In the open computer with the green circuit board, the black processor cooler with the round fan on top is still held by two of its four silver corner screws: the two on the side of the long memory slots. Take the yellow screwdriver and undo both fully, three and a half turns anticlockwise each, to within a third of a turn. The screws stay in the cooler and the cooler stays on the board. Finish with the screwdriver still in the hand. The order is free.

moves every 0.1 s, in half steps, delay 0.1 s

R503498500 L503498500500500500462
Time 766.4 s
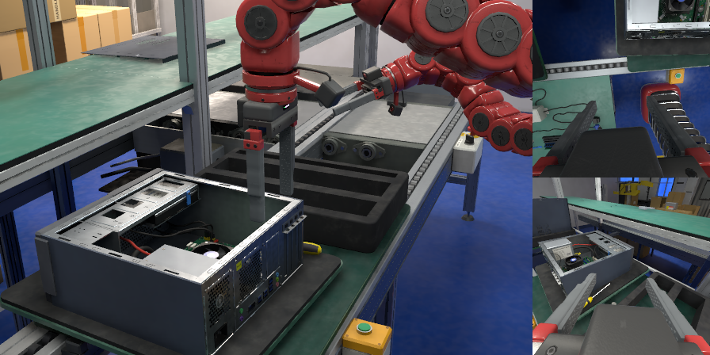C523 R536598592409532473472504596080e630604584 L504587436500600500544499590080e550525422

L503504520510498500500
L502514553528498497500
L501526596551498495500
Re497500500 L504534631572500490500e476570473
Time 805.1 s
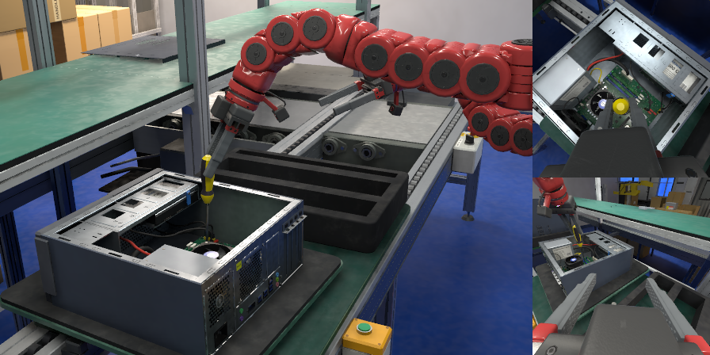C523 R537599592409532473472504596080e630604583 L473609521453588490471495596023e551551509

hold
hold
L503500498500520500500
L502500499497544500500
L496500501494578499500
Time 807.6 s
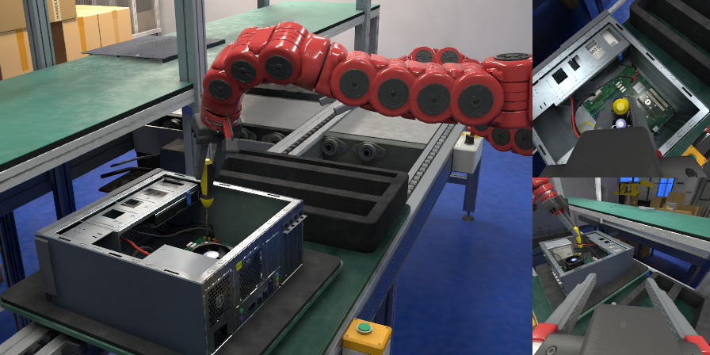C523 R537598592409532473472504596080e630604583 L473611522477588542590504543023e537556481

L496516501502440496500e538530539
L496516501502430496500
L494516502502426493500
L494516502502424493500
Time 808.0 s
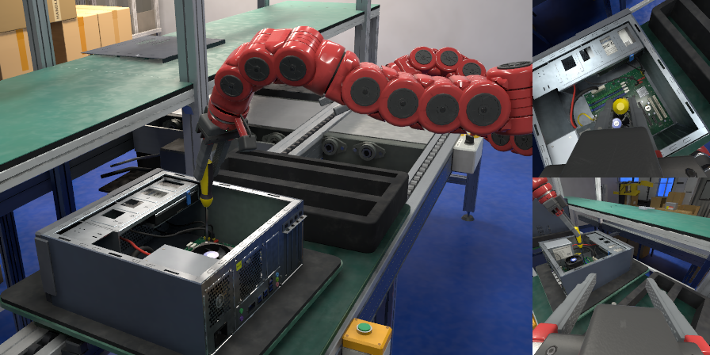C523 R537598592409532473472504596080e630604583 L472611522466588534573502568023e543559487

L494516499502422493500
L499516498504422495500
L502516496503424498500
L505516496504424499500
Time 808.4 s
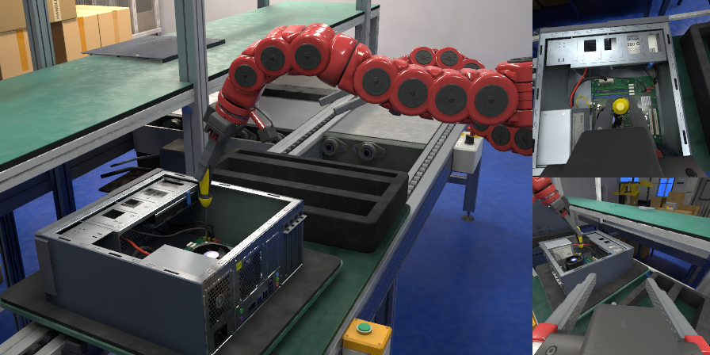C523 R537598592409532473472504596080e630604583 L471611522457588519539500592023e548557497

L508516494504424499500
L508516494507422500500
L508516494507426500500
L506516495506436498500
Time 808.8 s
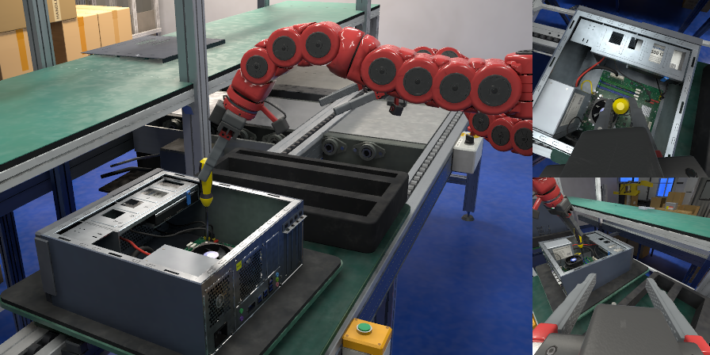C523 R537598592409532473472504596080e630604583 L472611521451587501498498600023e552555506

L505514496505448496500
L502508496
L504500495505482496500
L504494495503494498500
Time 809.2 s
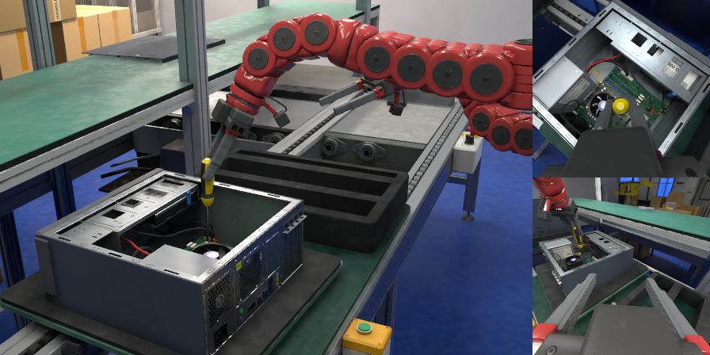C523 R537599592409532473472504596080e630604584 L472611521452587489472496596023e551551510

L505488496501498502500
R503496498
hold
hold
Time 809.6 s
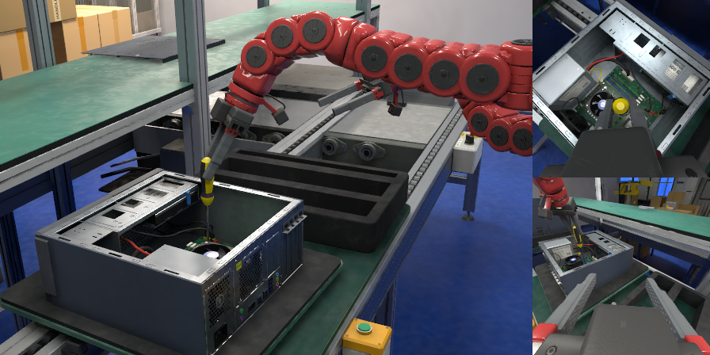C523 R536599592409532473472504596080e630604583 L472610521452587489470495595023e552552510

L503498498
R500498497
hold
L503498498500510500500
L503498498500528503500
